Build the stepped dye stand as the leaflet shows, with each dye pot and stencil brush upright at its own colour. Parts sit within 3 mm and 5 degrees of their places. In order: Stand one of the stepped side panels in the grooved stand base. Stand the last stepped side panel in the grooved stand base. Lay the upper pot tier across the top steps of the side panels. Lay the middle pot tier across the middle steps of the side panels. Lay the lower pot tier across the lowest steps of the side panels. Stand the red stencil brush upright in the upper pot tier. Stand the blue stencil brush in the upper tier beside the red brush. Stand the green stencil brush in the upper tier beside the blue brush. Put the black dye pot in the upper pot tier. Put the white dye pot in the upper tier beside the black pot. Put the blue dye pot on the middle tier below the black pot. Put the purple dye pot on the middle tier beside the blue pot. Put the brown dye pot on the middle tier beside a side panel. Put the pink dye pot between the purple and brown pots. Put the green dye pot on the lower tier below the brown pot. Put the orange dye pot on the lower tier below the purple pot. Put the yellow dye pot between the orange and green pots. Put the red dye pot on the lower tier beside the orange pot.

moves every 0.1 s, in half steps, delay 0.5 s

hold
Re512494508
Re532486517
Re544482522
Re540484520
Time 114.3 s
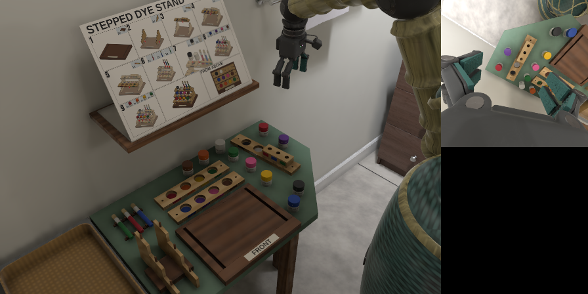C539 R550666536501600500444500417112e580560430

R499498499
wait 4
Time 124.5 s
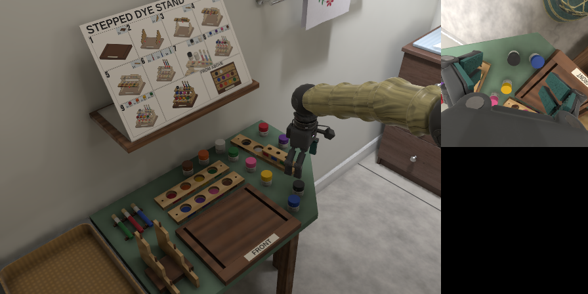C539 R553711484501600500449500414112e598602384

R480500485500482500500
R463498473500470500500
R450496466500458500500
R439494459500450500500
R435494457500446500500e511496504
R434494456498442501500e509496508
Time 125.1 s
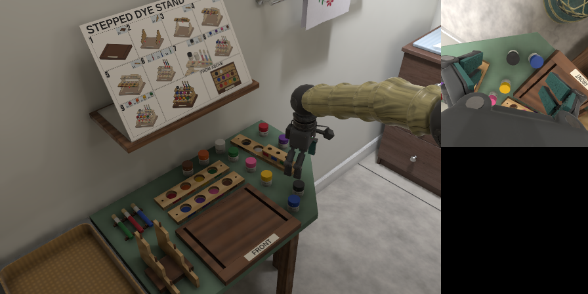C539 R551711483501600500455500411112e598602384

R431496453498442501487e511496514
R434496453498444501500e511498517
R434494453498442501475e508500519
R432494454500442503500
R431496456500444503481
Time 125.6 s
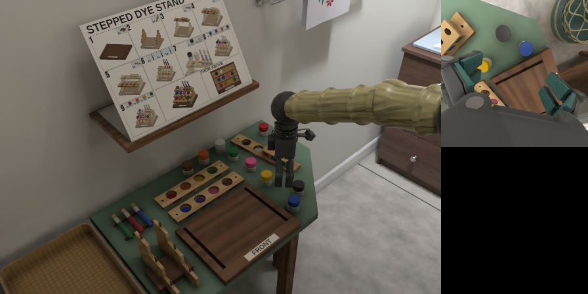C539 R535710472501600500501500400112e601600385

R434496456500444500500
R434494456500444500482
R432494454498442501500e489506527
R434496453498444501482
R434496456498444501500
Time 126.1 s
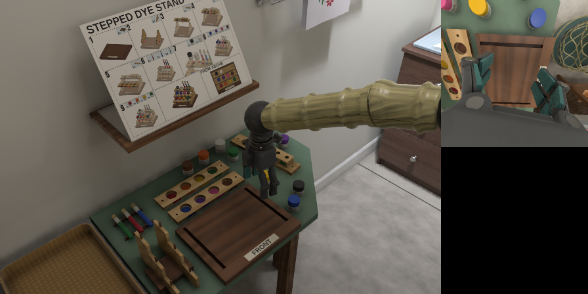C539 R517709459500600500553500415074e602601390

R434494456498444501485
R432496454500442503500
R431496453500442503500e472518525
R435496455500444500500
R435496455500444500500
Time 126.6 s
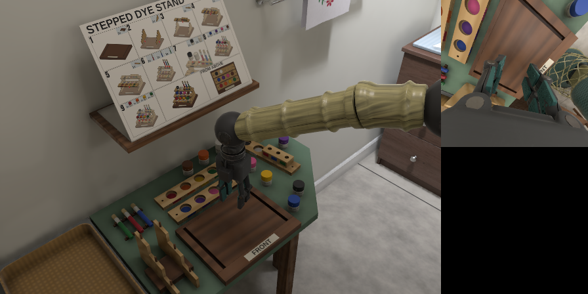C539 R498707447501600500589499455041e598603398

R434496456498444501500
R434496456498444501500
R434496456498444501500
R438496458500448503500e459528513
R450496466500458503500
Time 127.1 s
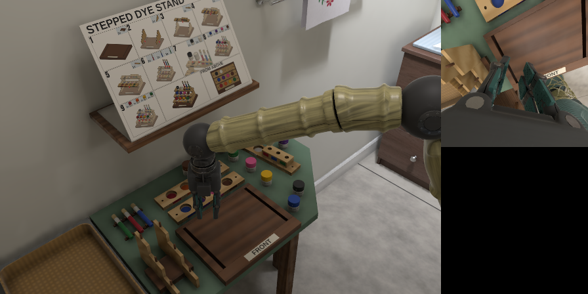C539 R480706434501600500600499509030e590608405

R462496472500466500500
R476498483500478500500
R488500492498490501500
R495498497498496501500
R497500497
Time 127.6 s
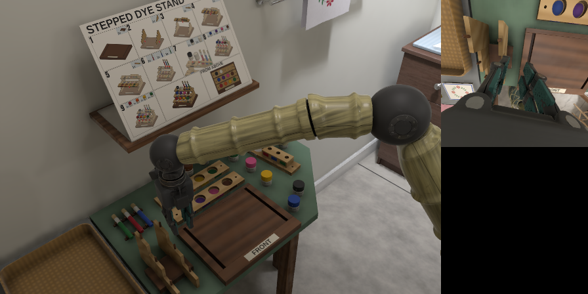C539 R463705423500600500583500555030e579616410

hold
hold
hold
hold
hold
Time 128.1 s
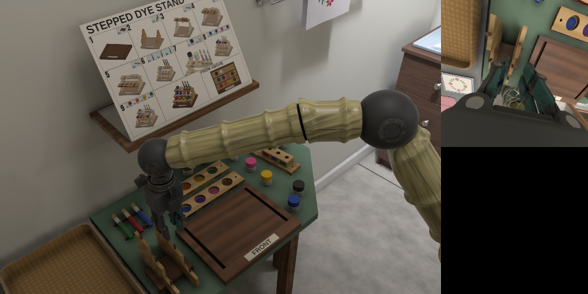C539 R459705420500600499577500564030e576618411

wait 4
R497518500
R496540501
R497564503502498499500
R498576501
R500570500501500502500
R500560500
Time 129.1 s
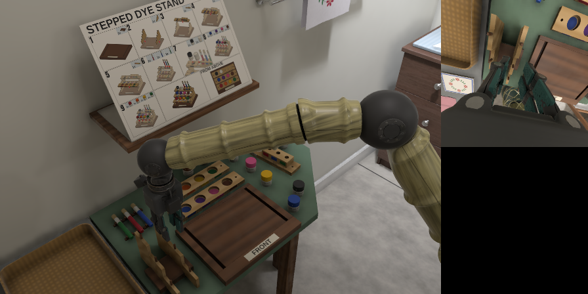C539 R459706420500600499577500564030e575619411

R502538499
R500520500
hold
hold
R502500499500500500470
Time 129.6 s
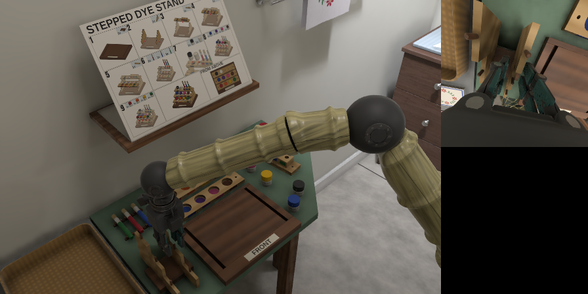C539 R458724421500600500576500565030e571623413

Re498498491
hold
hold
hold
hold
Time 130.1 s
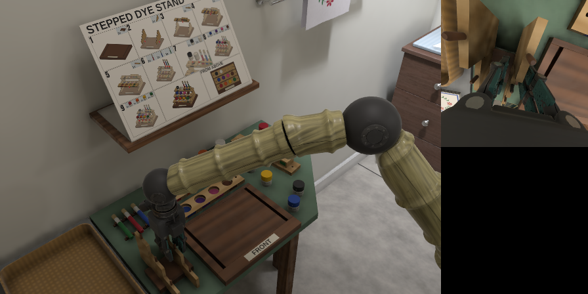C539 R458727421500600500576500565028e570623413

R499482498
R500466500
R507454505
R514456512
R534466526498500501500
R558480543495500504500
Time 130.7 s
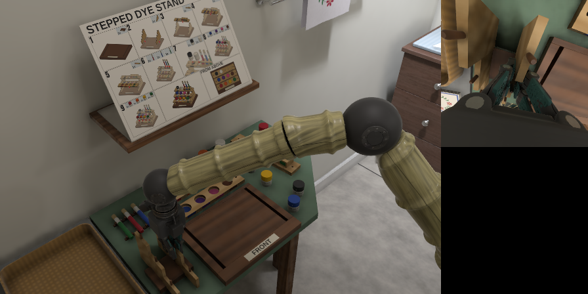C539 R458726420500600500576500565008e570623412

R579486563493500503500
R592490573493500503500e586472556
R597494576493500503500
R599494575494500505500
R598496578494500505500
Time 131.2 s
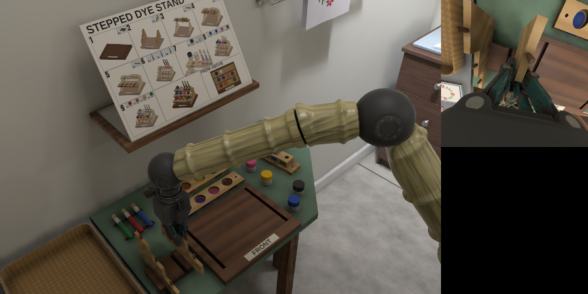C539 R466716426498600499576502565008e580617416

R600498579494500502500e598492558
R601498578494500502500e597496553
R598498578494500502500e598502552
R593500574493500503500e594510550
R585504568494500502500
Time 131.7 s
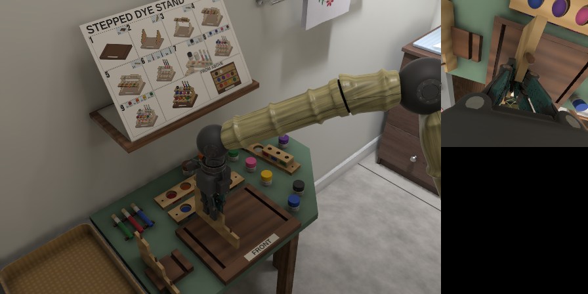C539 R492715447493599492576510564008e606612434

R565512553497500503500
R543520535498500501500
R522522518
R508516507
R503508500
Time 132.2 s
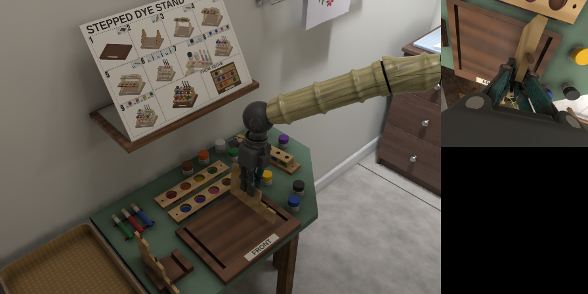C539 R518715468489598485576518563008e633613448

R500504500
hold
hold
hold
R503504503
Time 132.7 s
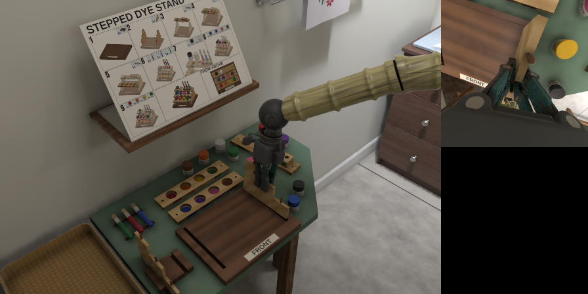C539 R524720472489598485575518563008e638615452

R504510505
R504512505
R503508503
R504504505
R505502506
R505502506
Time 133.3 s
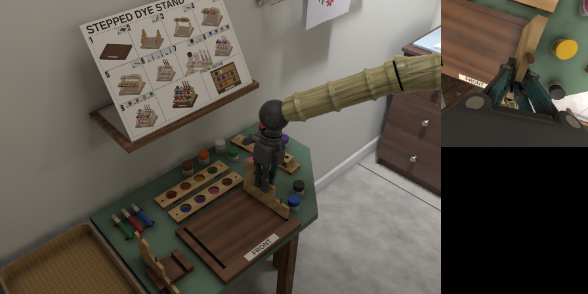C539 R525721473489598485575518563008e638616453

R504500505
R498502504502502496500
R494504505505502493500
R493506501511502491500
R492508496515502490500
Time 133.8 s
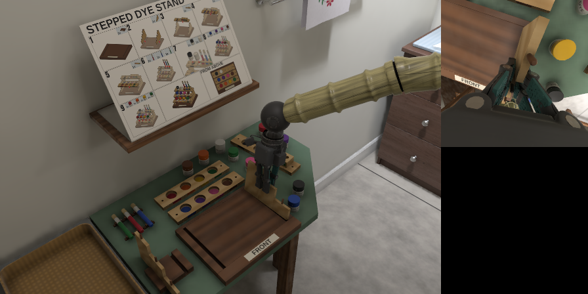C539 R526723475488598485575519563009e639617454

R491512495520500489500
R491514492518500488500
R494512492514500492500
R496510495509500495500
hold
